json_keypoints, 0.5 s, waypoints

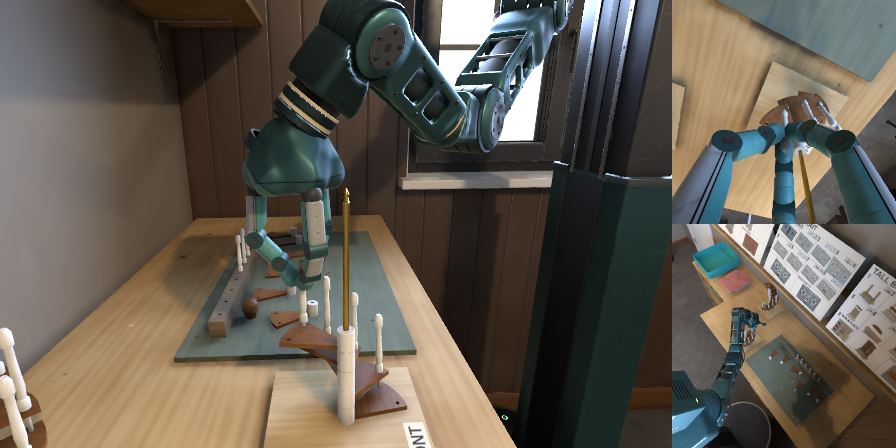R 499 395 168, -3 1 -100, -100 8 3, 1, tips 0 -8 151, 8 5 152, -8 5 152. Base. Camera 473 779 337, -3 -96 -28, -100 3 -1
{"arm": {"points": [502.2, 394.2, 288.4, 509.7, 394.4, 168.2, 488.7, 396.1, 168.7], "thumb": [0.0, -7.8, 151.5], "index": [8.3, 4.8, 151.7], "middle": [-8.0, 4.6, 151.8]}, "base": [0.0, 0.0, 0.000]}

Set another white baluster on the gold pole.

{"arm": {"points": [502.2, 393.5, 281.9, 509.1, 393.7, 161.7, 489.1, 395.4, 162.3], "thumb": [0.0, -0.9, 147.9], "index": [-2.0, -0.8, 145.3], "middle": [2.2, -1.0, 145.5]}}
